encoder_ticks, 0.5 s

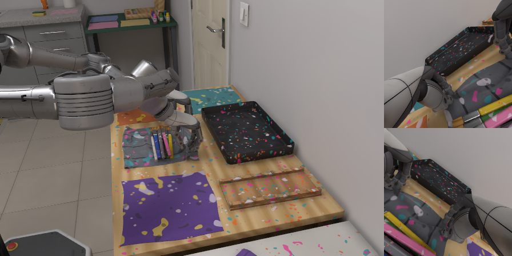R joints 86 48 -89 92 -123 59 -103, 687 -100 840, 2 2 -100, 100 0 2, 8, tips 17 39 134, 25 62 135, 6 63 135, -12 63 131. L joints 57 37 -62 103 32 -81 74, 703 83 826, 1 -2 -100, -100 0 -1, 0, tips 18 -49 132, 26 -62 135, 7 -58 134, -11 -56 131. Torso joints 632. Base. Camera 524 -1008 1427, 17 85 -49, 97 -22 -4
3032,2591,1038,3098,649,2717,872,8,17,39,134,25,62,135,6,63,135,-12,63,131,2702,2466,1343,3222,2408,1122,2887,0,18,-49,132,26,-62,135,7,-58,134,-11,-56,131,632,0,0,2048

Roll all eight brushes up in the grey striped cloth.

3022,2584,1035,3095,636,2713,881,43,13,21,134,25,80,135,6,81,135,-12,81,131,2702,2466,1343,3222,2408,1122,2887,0,20,-71,121,22,-47,129,6,-53,132,-11,-56,131,632,0,0,2048
